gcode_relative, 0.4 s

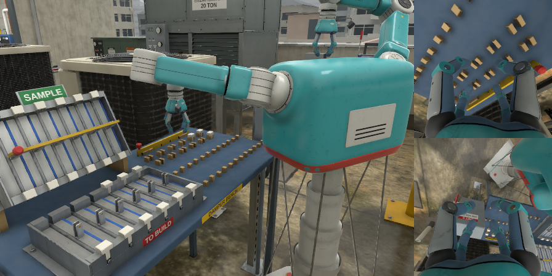R 270 -197 397, 1 0 -100, 0 100 0, 40, tips 0 -27 123, 26 0 123, 0 26 123, -26 0 123. L 445 377 114, 0 0 -100, -50 86 0, 59, tips 0 36 123, 37 0 123, 0 -37 123, -36 0 123. Base. Camera -651 765 488, 85 -40 -34, -43 -90 -1

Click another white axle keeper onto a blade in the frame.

T1 G91 G1 X0.0 Y0.0 Z0.0 A0.0 B0.0 C0.0 S40.3
T2 G91 G1 X74.8 Y-64.2 Z0.1 A-0.2 B0.0 C0.0 S59.5
